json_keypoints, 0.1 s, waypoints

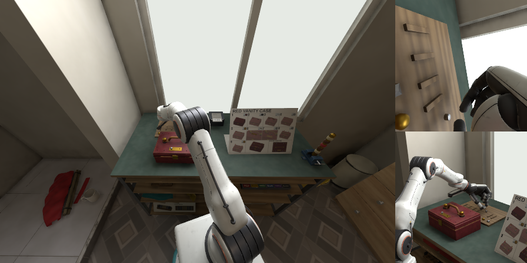R 848 -10 45, 5 -62 -79, 100 8 1, 5, tips 24 47 155, 25 86 157, 9 61 105, -14 57 94, -30 55 85. Base. Camera 22 132 708, 70 -22 -68, -30 -95 0
{"arm": {"points": [841.3, 64.5, 138.9, 835.5, -10.5, 44.6, 860.2, -8.6, 44.8], "thumb": [23.9, 47.4, 155.0], "index": [25.1, 86.0, 156.6], "middle": [9.2, 61.2, 105.4], "ring": [-14.0, 57.0, 93.7], "little": [-30.1, 55.3, 84.7]}, "base": [0.0, 0.0, 0.000]}

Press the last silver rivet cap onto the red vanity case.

{"arm": {"points": [836.5, 41.2, 146.3, 835.8, -11.2, 37.6, 860.2, -7.6, 38.5], "thumb": [24.0, 46.9, 154.9], "index": [24.9, 86.2, 157.3], "middle": [9.2, 61.4, 105.8], "ring": [-14.1, 56.4, 93.3], "little": [-29.6, 55.3, 84.3]}}
